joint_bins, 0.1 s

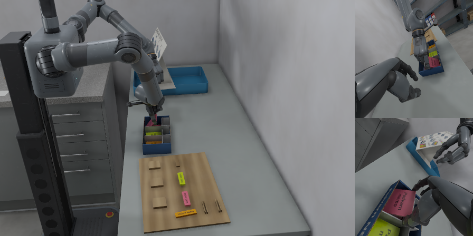R joints 101 31 -133 98 -53 -11 142, 459 62 72, 24 2 -97, 14 99 6, 48, tips 17 3 124, 27 89 125, 6 45 64, -14 43 57. L joints 86 96 -106 126 126 -27 -51, 464 232 171, 4 -8 -100, -38 92 -9, 10, tips 17 -28 124, 25 -65 125, 6 -44 75, -13 -40 67. Torso joints 769. Base. Camera 454 -1511 909, 6 88 -47, 100 -9 -3

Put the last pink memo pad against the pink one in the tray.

128 129 128 128 128 128 128 86 128 128 128 128 128 128 128 128 128 128 128 128 128 128 128 128 128 128 128 26 128 128 128 128 128 128 128 128 128 128 128 128 128 128 128 128
